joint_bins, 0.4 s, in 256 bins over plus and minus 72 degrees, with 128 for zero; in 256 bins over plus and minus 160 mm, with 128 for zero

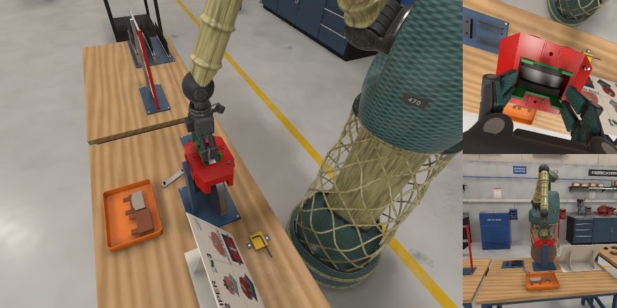R joints 139 12 -19 117 11 -20 -9, 604 -442 340, 0 0 -100, 40 92 0, 88. Torso joints 803. Base. Camera 986 34 944, -51 -47 -72, -68 73 1

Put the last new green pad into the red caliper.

126 129 129 128 128 130 128 177 128 128 128 128
